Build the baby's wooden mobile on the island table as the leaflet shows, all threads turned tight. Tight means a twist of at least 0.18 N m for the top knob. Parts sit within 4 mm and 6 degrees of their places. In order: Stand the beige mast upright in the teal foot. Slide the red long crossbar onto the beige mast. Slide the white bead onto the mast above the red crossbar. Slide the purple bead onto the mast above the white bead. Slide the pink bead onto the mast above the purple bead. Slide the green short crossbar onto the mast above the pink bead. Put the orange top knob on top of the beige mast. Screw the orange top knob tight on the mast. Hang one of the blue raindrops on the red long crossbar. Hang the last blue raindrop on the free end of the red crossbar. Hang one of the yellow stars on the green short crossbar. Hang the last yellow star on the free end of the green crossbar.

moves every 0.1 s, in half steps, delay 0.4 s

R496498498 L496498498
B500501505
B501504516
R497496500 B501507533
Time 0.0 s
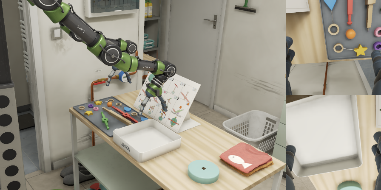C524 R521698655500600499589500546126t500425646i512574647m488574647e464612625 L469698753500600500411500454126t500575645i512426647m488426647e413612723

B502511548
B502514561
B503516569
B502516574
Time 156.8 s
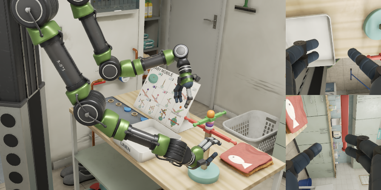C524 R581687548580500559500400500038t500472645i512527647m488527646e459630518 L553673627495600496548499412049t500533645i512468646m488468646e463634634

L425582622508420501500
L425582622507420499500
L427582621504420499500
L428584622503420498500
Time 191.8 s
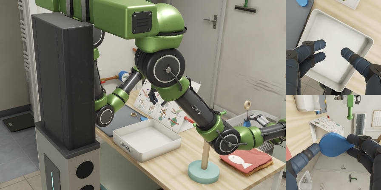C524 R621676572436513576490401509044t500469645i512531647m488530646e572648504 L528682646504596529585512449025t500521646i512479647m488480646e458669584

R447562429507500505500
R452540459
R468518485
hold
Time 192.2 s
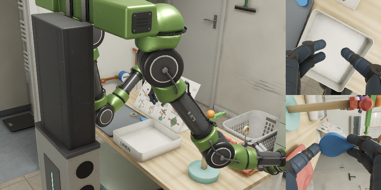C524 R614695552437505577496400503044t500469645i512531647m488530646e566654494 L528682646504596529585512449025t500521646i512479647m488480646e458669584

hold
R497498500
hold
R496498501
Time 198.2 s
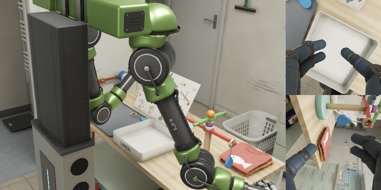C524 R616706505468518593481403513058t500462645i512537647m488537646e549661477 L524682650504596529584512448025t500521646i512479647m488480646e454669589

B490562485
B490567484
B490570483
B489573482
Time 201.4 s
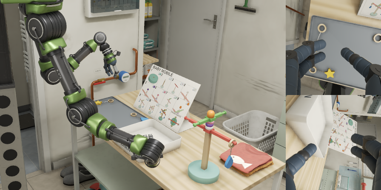C524 R514706579492518598484403517058t500462645i512537647m488537646e443660569 L460682743511596527569512429025t500522646i512479647m488479646e377669701

L606590418482498506500
L608594413482498506500
L606594412481498505500
L606596412482498504500
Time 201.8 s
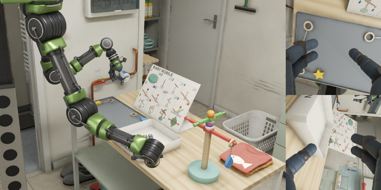C524 R515706579492518598484403517058t500462645i512537647m488537646e443660569 L474693733508598520570509429053t500536646i512466647m488466646e383668701

L603596412482498504500
L599592415484498505500
L588584421485498504500
L566570441488498501500
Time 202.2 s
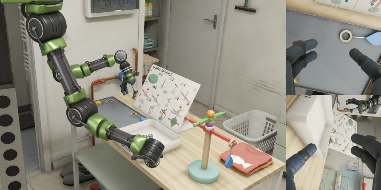C524 R515706579492519598484403517058t500462645i512537647m488537646e443660569 L490708720504599511570506429054t500536646i512466647m488465646e392665701

L542556460492498499500
L518534481
hold
L499502498
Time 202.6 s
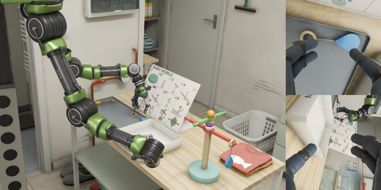C524 R515706579492518598484403517058t500462645i512537647m488537646e442660569 L507723705500600503571502429054t500536646i512465647m488465646e408658701

hold
hold
L500508497
L502518496
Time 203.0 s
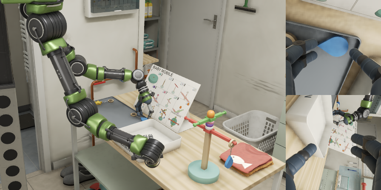C524 R514706579492518598484403517058t500462645i512537647m488537646e442660570 L510729701500600500571500430054t500536646i512465647m488465646e414655700

L500524497
L499522498
L497514500
hold
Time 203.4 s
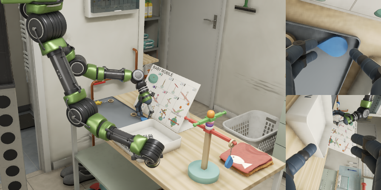C524 R515706579492518598484403517058t500462645i512537647m488537646e442660569 L511730701500600500571500430054t500536646i512465647m488465646e414654700

hold
Lt500496500i500504500m500504500
Lt500493500i500507500m500507500
Lt500496500i500503500m500503500
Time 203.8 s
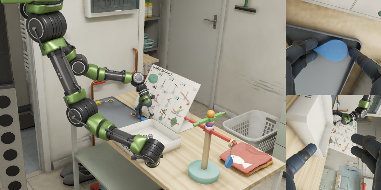C524 R515706579492518598484403517058t500462645i512537647m488537646e442660569 L511734701500600500571500430053t500535645i512465647m488465646e416653700

Lt500494499i500505499m500504499
Lt500492498i500506498m500506499
hold
Lt500491498i500507499m500507499
hold
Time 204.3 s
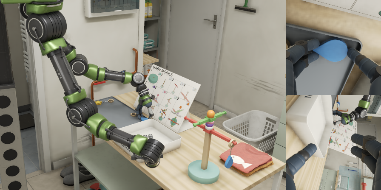C524 R515706579492518598484403517058t500462645i512537647m488537646e442660569 L511734700500600500571500430047t500532646i512469647m488468647e416653700

hold
Lm500507499
hold
L497498502
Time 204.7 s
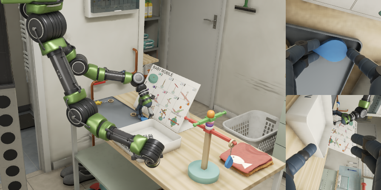C524 R515706579492518598484403517058t500462645i512537647m488537646e442660569 L511734700500600500571500430045t500531645i512469646m488469646e416653700

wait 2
R498496507505504509500t500508500i500492500m500492500 L496476501
R500494516511510517500t500512500i500488500m500488500 L497454500502502499500
R500488526519518531500t500512500i500488500m500488500 L499434496509514493500
R500486533525526542500t500501500i500498500m500499500 L501426489517528486500
R501482540529530551500t500504499i500496499m500497499 L500426480528544478500
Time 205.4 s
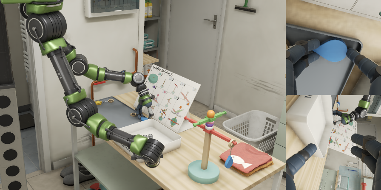C524 R515706579492518598484403517057t500463645i512537647m488537646e442660569 L511734701500600500571500430044t500531645i512470647m488469646e416653700

R502484544533532555500t500501500i500499500m500499500 L502432473535554473500
R503484546534532557500t500504499i500496499m500497499 L500442464539560469500
R504486545537532557500t500506499i500495499m500495500 L504450459540560466500
R506486543537532557500t500502500i500497500m500498500 L506458449540560466500
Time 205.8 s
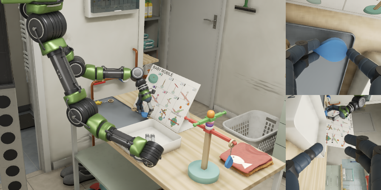C524 R515704583501507600504400507037t500473645i512527647m488527646e442660570 L511723700506600506564501423044t500531645i512470647m488469646e412656699

R508488542537532557500i500499500m500500501 L508464445540560466500
R508488542537532557500t500503500i500497500m500498500 L510470439541560465500
R509488541538530559500t500500501i500500501m500500501 L514476436541558465500
R508488539538528559500t500503499i500497499m500497499 L514482431541558465500
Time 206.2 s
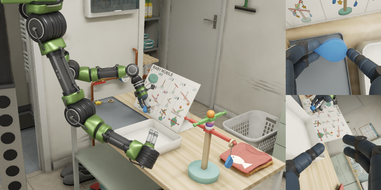C524 R517701592523488597540410480027t500478644i512522646m488523646e439663573 L513713693532592524532513406044t500531645i512470647m488469646e403661693

R507488538538526559500t500498500i500501500m500499500 L516486429541558465500
R507486538538526559500t500498500i500501500 L517490428541560465500
R507486538540524560500 L519492430541560465500
R507484535540524560500t500499501 L519492430541560465500
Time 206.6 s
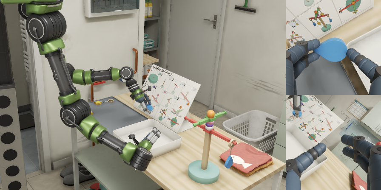C524 R519699598543481588559432456026t500479645i512521646m488523647e434665576 L516708684555578529506531405044t500531645i512470647m488469646e398663690

R507484532540522560500 L518490432541558465500
R509486531539520556500 L517486434541560465500
R511490530537516550500 L517484434541560468500
R514494527528512539500 L515482435541560468500
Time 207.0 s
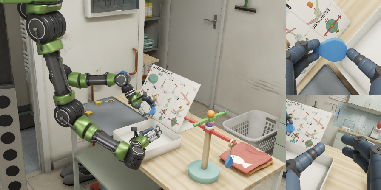C524 R521697604563481576569467435027t500477645i512522646m488522646e426668581 L520706671578558522483554418044t500531645i512470647m488469646e394665687

R516494523521510527500 L516480436544560468500
R512496516511506514500 L515480438544560468500
L515478435544560468500
L515478435541560468500
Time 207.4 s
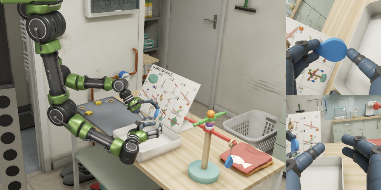C524 R524695609576489565565505424028t500477646i512522646m488522646e418669586 L524704659593538504471577442044t500531645i512470647m488469646e392665686

L515476435543560467500
L516478436543560467500
L517478434543558467500
L518482432543558467500
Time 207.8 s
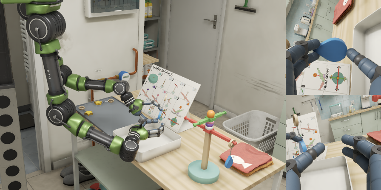C524 R526695611579492561562516423028t500477646i512522646m488522646e416670587 L527700646594521474474594479044t500531645i512470647m488469646e395664684

L518482432543558467500
L518482435541556468500
L514482441538550470500
L509484453532540475500
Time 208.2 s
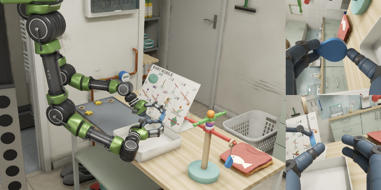C524 R526695611579492561562516423028t500477646i512522646m488522646e416670587 L530696634584513447491599510044t500531645i512470647m488469646e402661682

L504488466522530483500
L502492483513516490500
hold
L497496500502502499500
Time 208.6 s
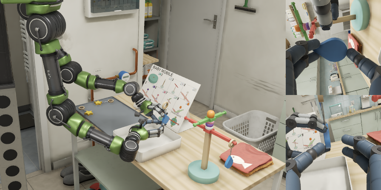C524 R526695611579492561562516423028t500477646i512522646m488522646e416670587 L533694624568514428512595530044t500531645i512470647m488469646e409658680

L496498501
hold
hold
hold
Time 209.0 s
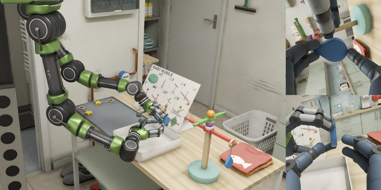C524 R526695611579492561562516423028t500477646i512522646m488522646e416670587 L534693620562516423521591536044t500531645i512470647m488469646e413655679

hold
R500498500
hold
hold
R497498500
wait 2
R507496509498500501500
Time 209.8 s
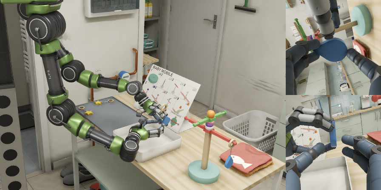C524 R526695611579492561562516423028t500477646i512522646m488522646e416670587 L534693620562516423521591536044t500531645i512470647m488469646e413655679

R518494516497500502500
R530492525
R531492527
R530494525
R526496523
